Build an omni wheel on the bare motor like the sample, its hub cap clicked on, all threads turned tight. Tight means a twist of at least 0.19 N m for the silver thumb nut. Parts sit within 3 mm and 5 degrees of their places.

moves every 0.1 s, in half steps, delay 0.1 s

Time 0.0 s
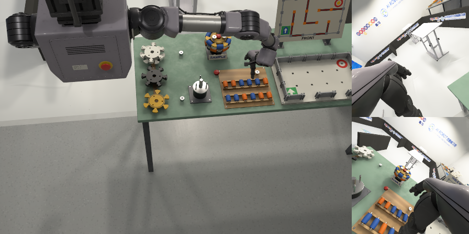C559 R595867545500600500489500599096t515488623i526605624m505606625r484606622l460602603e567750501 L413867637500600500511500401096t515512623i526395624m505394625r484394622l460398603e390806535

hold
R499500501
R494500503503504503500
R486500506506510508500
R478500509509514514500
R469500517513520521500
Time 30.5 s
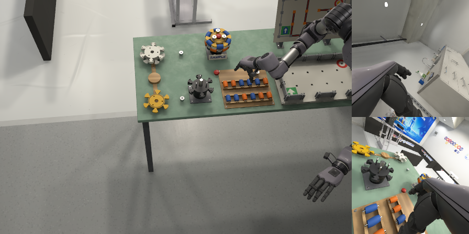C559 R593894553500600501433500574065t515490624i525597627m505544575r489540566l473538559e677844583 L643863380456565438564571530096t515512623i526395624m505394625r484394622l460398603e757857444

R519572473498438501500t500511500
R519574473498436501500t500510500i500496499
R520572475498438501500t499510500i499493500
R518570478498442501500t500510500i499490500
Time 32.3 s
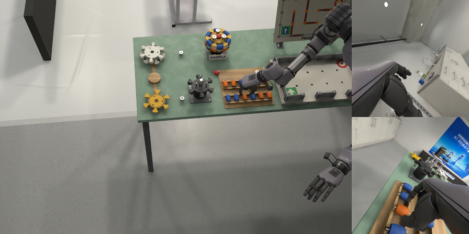C559 R600922544500600500400500508019t515523624i523570626m505543575r489540566l473538559e690844580 L643863380456565438564571530096t515512623i526395624m505394625r484394622l460398603e757857444

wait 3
R498516499500496500500
R496530499
R498536499500496500500
R499530498
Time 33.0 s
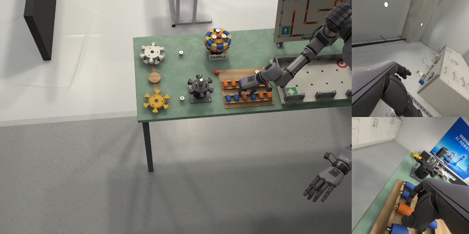C559 R599926544500600500400500506019t515523624i523570626m505543575r489540566l473538559e689845578 L643863380456565438564571530096t515512623i526395624m505394625r484394622l460398603e757857444

R500518500
hold
hold
Rt500501500i500497500
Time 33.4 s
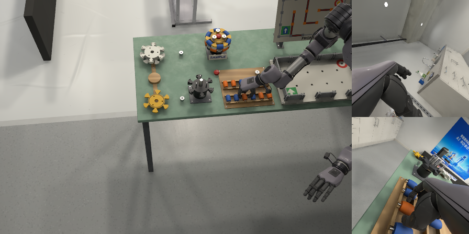C559 R599929544500600500400500505018t515523624i522569626m505543575r489540566l473538559e689846576 L643863380456565438564571530096t515512623i526395624m505394625r484394622l460398603e757857444

Rt500504500i500494500
hold
Rt500504500
Rt499500500i500498499
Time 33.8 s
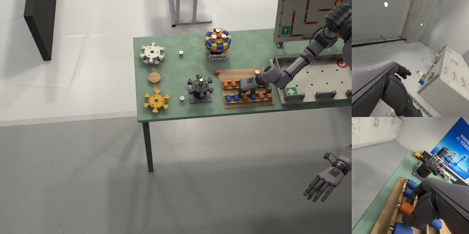C559 R599929544500600500400500505014t515526624i522565626m505543575r489540566l473538559e689846576 L643863380456565438564571530096t515512623i526395624m505394625r484394622l460398603e757857444

Rt500505499i499493498m500500499r500500499
Rt501510498i499488497m500500497r500500497l500500498
Rt502513497i499486496
Rm500500497r500500497l500500497
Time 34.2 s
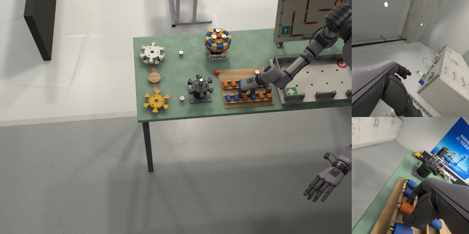C559 R599929544500600500400500505012t515526624i522563626m505543573r489540564l473538558e689846576 L643863380456565438564571530096t515512623i526395624m505394625r484394622l460398603e757857444

R502498499t502513497i499486496m500500497r500500497
R500492500m500500497l500500498
R500476500m500500497r500500497l500500498
R496456501t501511497i499488496m500500497r500501497l500500498
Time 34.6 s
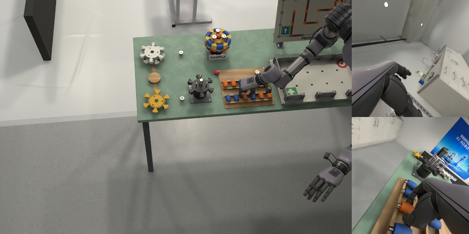C559 R599928544500600500400500506011t515527624i522563626m505543569r489540561l473538555e689846577 L643863380456565438564571530096t515512623i526395624m505394625r484394622l460398603e757857444

R477436499501490496500t501508498i499491497m500500497l500501498
R455428495502478491500t502506499i500493498m500500497r500501498l500501498
R431438491503468489500t502505499i499495498m500501498r500501499
R417458489504464486500m500501500r500501501
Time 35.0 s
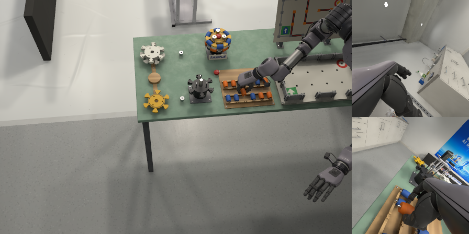C559 R593915543504600501400504496012t514526624i522563626m505543565r488541558l473539553e684842585 L643863380456565438564571530096t515512623i526395624m505394625r484394622l460398603e757857444

R409472489506462484500m500500502l500500501
R407480490506462486500t501509498i499492498
R412484491506462486500t502513497i499488496m500500499r500500499l500501500
R416484490509462487500t502514497i499487496l500501499
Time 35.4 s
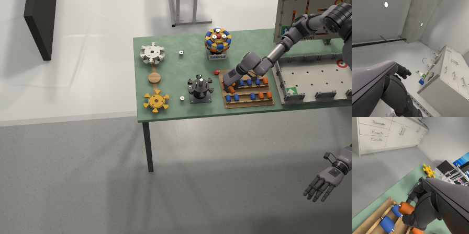C559 R575910541513599507406515469012t514526624i522563626m505544567r488542559l473539553e662840589 L643863380456565438564571530096t515512623i526395624m505394625r484394622l460398603e757857445

R415484488509462487500m500500497r500501498l500501498
R417486487509462489500m500501498r500501498
R417486489511462488500t503512497m500501498
R415484488512462490500t503511497i499489496
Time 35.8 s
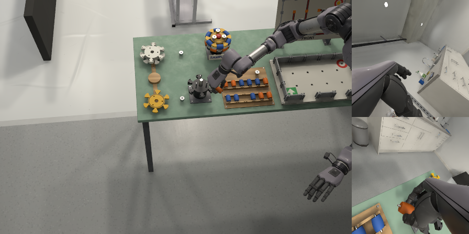C559 R558907539519597518420526446012t514527624i522563626m505544564r488543556l472540552e643841580 L643863380456565438564571530096t515512623i526395624m505394625r484394622l460398603e757857445

R411486487512462492500t503510498i499490497
R409488487512464492500t502509498
R415496488513466494500t502511498
R422504490511470495500i499489497
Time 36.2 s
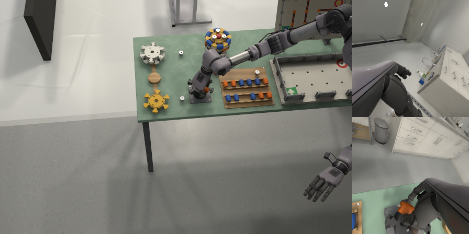C559 R539904537519593531438536430013t515526624i522563626m505545563r488543556l472540551e624842561 L643863380456565438564571530096t515512623i526395624m505394625r484394622l460398603e757857445

R452520491508482498500t502510498
R478528496504492501500i499490497
R496524501t502507498i499492497
Rt502506499i500494498m500500501r500500501
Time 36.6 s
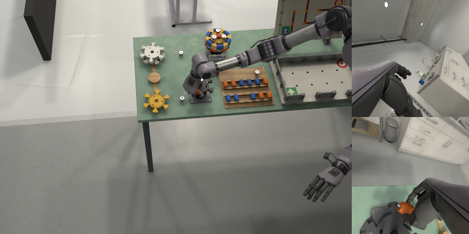C559 R530908536517591537448540425012t515527624i522563626m505545563r488543556l472540551e611836544 L643863380456565438564571530096t515512623i526395624m505394625r484394622l460398603e757857445

Rt502505499i500495499m500499503r500499502l500499502
Rt501508498i499493498r500499503
R502502501t502512497i499488496r500499501l500500501
Ri499488496m500500499r500500499l500501499
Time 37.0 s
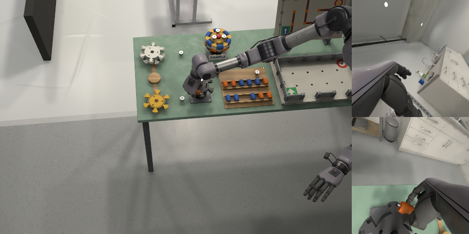C559 R530909536516591537447540425012t515526624i522563626m505544566r488542558l473539553e611836544 L643863380456565438564571530096t515512623i526395624m505394625r484394622l460398603e757857444

Rt502511498i499489497m500501498r500501498
Rt502512497i499488496l500500498
hold
Rt502511498i499489497m500500499r500500499l500500499
Rt502509498i499490497
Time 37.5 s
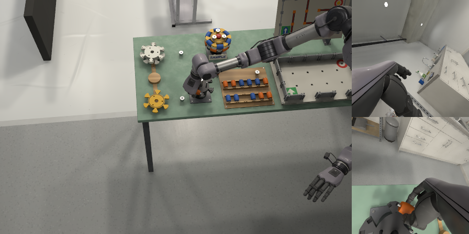C559 R530909536516591537447540425012t515527624i522563626m505545564r488543557l472540551e611836544 L643863380456565438564571530096t515512623i526395624m505394625r484394622l460398603e757857444

R498504499i499491497
R495508497t501507499i499492498
R495510497t501506499i499493498m500500501r500500501l500500501
R498510499i499494498m500500502r500499502l500500502
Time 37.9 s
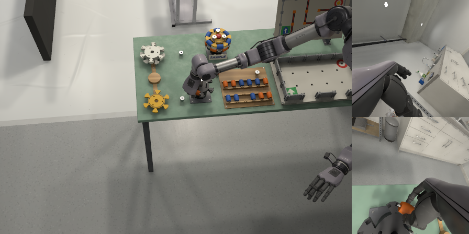C559 R530910536516591537447540425013t515526625i522563626m505545563r488543556l472540551e610835543 L643863380456565438564571530096t515512623i526395624m505394625r484394622l460398603e757857444

R500510500t502506499m500499503r500499503l500499502
R500510500t502505499i500495499m500499503l500499502
R500510500t501507499i499494499r500500502l500499502
R500510500t501510498i500493498l500500501
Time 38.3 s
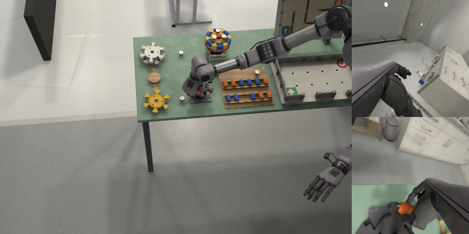C559 R529912536516591537447540425013t516525625i522563626m505544566r488542559l473539553e609834541 L643863380456565438564571530096t515512623i526395624m505394625r484394622l460398603e757857444

R500498500t500509498m500500499r500500499
Rt500508498i500495498r500500499l500500499
hold
hold
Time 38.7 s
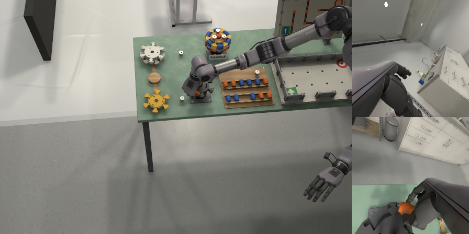C559 R529912536516591537447540425012t515526625i522563626m505544566r488542558l473539554e609834541 L643863380456565438564571530096t515512623i526395624m505394625r484394622l460398603e757857444

Ri499493498
hold
Rt501509498i499491498m500500501
R502500499t502514496i499487496m500501500
R504498499i499486496m500501498r500501499l500501499
R504502499t502513497i499487496r500501498
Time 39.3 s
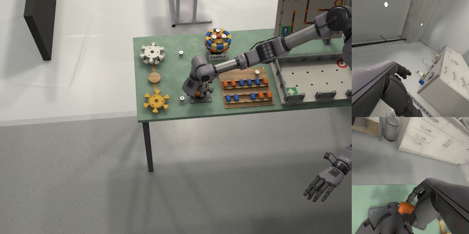C559 R529912536516591537447540425012t515527624i522563626m505544566r488542558l473539553e609835541 L643863380456565438564571530096t515512623i526395624m505394625r484394622l460398603e757857444

R502506499t502512497m500500498l500501498
R499508498t502511497i499488496
R500508500t502510498i499489497m500500499r500500499
R500510500t502510498i499490497
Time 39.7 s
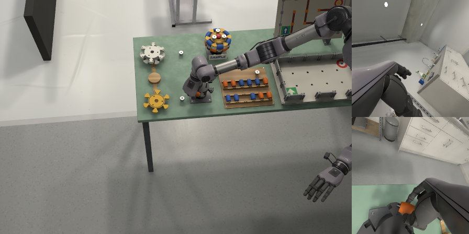C559 R530913536516591537447540425012t515527624i522563626m505545564r488543557l472540551e609835541 L643863380456565438564571530096t515512623i526395624m505394625r484394622l460398603e757857444

R502510501t502511498i499489497
R502498501i499491497
hold
hold
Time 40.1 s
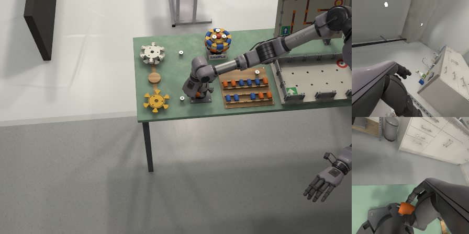C559 R530913535516591537447540425013t515525624i522562626m505545563r488543556l472540551e609835540 L643863380456565438564571530096t515512623i526395624m505394625r484394622l460398603e757857444

hold
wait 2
Rt502510498i499491498
R502500499t502509498i499492498
R502502499t502508498i499493498m500500501r500500501
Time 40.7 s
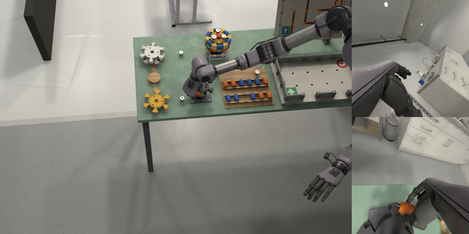C559 R530913536516591537447540425013t514526624i522563626m505545563r488543556l472540551e609835541 L643863380456565438564571530096t515512623i526395624m505394625r484394622l460398603e757857444

R502506501t502507499i499494498l500500501
R502510499t502505499i500495498m500500503r500499502l500499502
R502514499t502506499m500499503r500499503l500499503
R502512501t502509498i499493498
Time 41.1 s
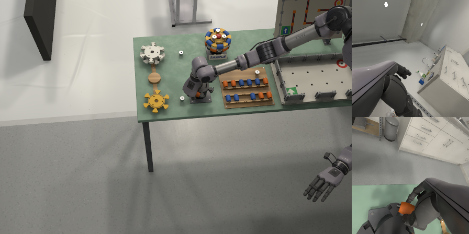C559 R530914535516591537447540425013t515525624i522562626m505545565r488542557l472539552e609835540 L643863380456565438564571530096t515512623i526395624m505394625r484394622l460398603e757857444

Rt502514497i499490498m500499500r500500501l500501500
R502500499t502516496i499489497m500501498r500501498l500501498
hold
Rt503516496i499488496m500501498r500501498
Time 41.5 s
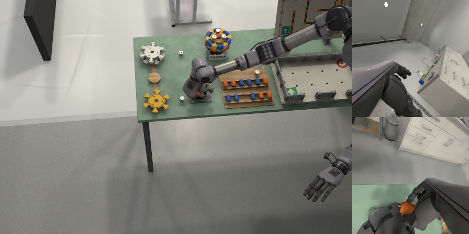C559 R530914536516591537447540425012t515526624i522561626m505544565r488542558l472540552e609834540 L643863380456565438564571530096t515512623i526395624m505394625r484394622l460398603e757857444

Rm500500498r500500498l500500499
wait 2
R502502499t502510498i499493498
R504500499t502508498i499495498r500500501
Rt502507499i499496499m500500502r500500502l500500501
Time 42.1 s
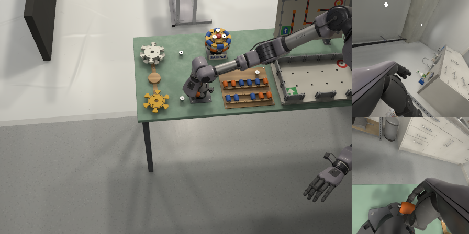C559 R530914536516591537447540425012t515526624i522561626m505545563r488542556l472540551e609835540 L643863380456565438564571530096t515512623i526395624m505394625r484394622l460398603e757857444

R502504499t502505499i500496499m500500503r500499503l500499502
R500508500t502505499m500499504r500499503l500499503
R502510499m500499503r500499503
R502500501t501506499m500499503l500499502
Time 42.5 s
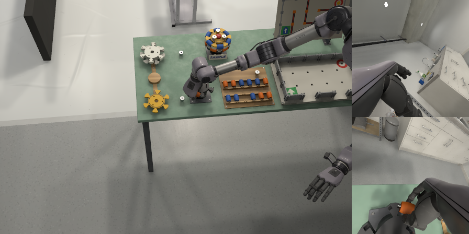C559 R530914535516591537447540425013t515526624i522562626m505544566r488542558l473539553e609835540 L643863380456565438564571530096t515512623i526395624m505394625r484394622l460398603e757857444

Rr500499502
Rm500500502
hold
hold
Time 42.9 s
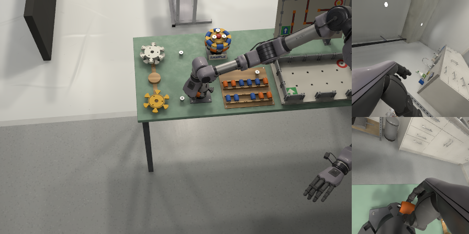C559 R530914536516591537447540425012t515526624i522562626m505543569r489541561l473538555e609835540 L643863380456565438564571530096t515512623i526395624m505394625r484394622l460398603e757857444

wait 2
R500498500
R500500500
R500504500
R500506500l500500501
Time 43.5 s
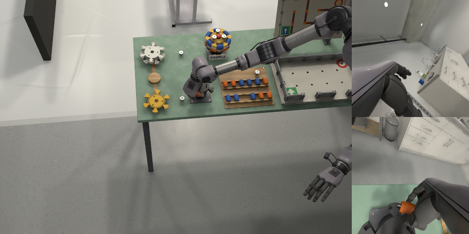C559 R530914536516591537447540425012t515526624i522563626m505543569r489540561l473538555e610835541 L643863380456565438564571530096t515512623i526395624m505394625r484394622l460398603e757857444

R502508499r500500501
R502500499
hold
hold
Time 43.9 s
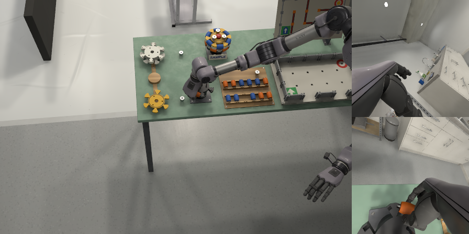C559 R530914535516591537447540425012t515525624i522562626m505543569r489540562l473538556e609835540 L643863380456565438564571530096t515512623i526395624m505394625r484394622l460398603e757857444

Rr500500499
hold
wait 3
R499500498t501505499r500500501
R499502498i500496499
